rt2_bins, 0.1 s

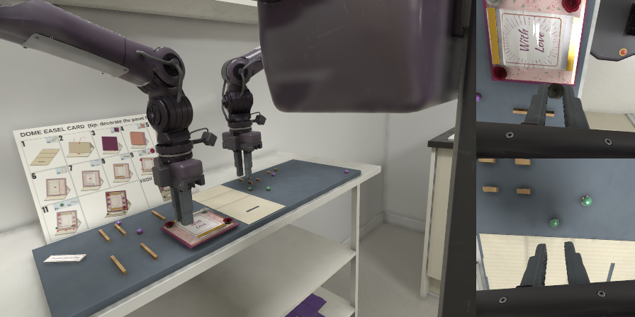R 480 -136 979, 0 0 -100, -99 -14 0, 21. L 358 137 979, 1 0 -100, -100 -1 -1, 18. Base. Camera -128 386 1221, 75 -62 -24, -65 -75 -8

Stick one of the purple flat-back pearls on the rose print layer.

0 133 106 128 128 127 132 207 127 128 128 128 128 128 220 128 128 128
